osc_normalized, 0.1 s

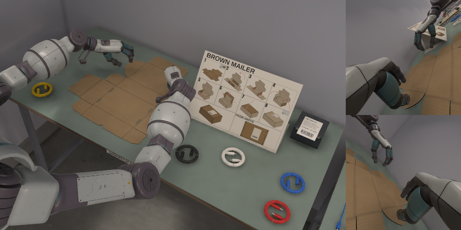R 1000 -111 877, 46 20 -87, 61 64 47, 38, tips 21 29 153, 30 87 155, 6 87 154. L 1013 171 877, 43 -23 -87, -56 69 -46, 38, tips 21 -29 153, 30 -87 155, 6 -87 154. Base. Camera -149 -772 2053, 60 34 -72, 53 -85 3

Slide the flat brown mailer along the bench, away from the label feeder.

[0.000, 0.000, 0.000, 0.000, 0.000, 0.000, 0.37, 0.000, 0.000, 0.000, 0.000, 0.000, 0.000, 0.000, 0.000, 0.000, 0.000, 0.000, 0.000, 0.000, 0.000, 0.000, 0.36, 0.000, 0.000, 0.000, 0.000, 0.000, 0.000, 0.000, 0.000, 0.000, 0.000, 0.000, 0.000]
